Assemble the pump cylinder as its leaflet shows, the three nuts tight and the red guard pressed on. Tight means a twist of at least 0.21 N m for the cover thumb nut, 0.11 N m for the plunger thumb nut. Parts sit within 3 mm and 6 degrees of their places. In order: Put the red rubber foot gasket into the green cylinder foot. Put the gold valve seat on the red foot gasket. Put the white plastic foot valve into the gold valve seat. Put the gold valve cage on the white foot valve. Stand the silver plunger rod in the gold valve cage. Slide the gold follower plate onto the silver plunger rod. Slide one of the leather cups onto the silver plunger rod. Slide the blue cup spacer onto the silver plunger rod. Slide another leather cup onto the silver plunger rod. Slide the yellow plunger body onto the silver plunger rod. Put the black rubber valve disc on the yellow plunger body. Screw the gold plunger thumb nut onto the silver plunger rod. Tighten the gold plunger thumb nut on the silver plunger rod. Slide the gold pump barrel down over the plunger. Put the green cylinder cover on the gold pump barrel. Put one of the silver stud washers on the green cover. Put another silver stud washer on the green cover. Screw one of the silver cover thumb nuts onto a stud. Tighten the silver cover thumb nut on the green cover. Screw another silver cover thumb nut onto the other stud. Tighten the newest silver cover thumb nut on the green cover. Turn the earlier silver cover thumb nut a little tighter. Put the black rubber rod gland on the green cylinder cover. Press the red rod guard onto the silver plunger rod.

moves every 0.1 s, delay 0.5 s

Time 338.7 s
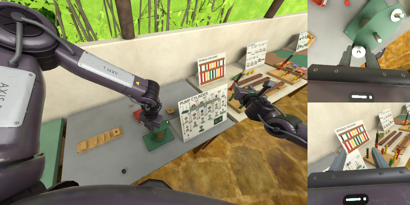C548 R618591362534518592594500466061e629557229 L495634320500600500586500449031e436519306

L498500498500556500500e502502501
L498500498501556500500e502502501
L498500498501556500500e502502501
L498500498500553500514
L498500498500533500509
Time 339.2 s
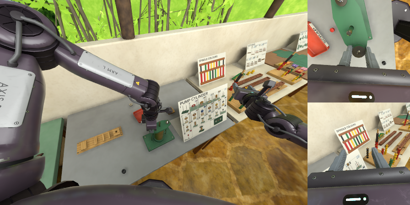C548 R618591362534518592594500466061e629557229 L495634320500600500494500400031e436518306

hold
hold
hold
L499499499
hold
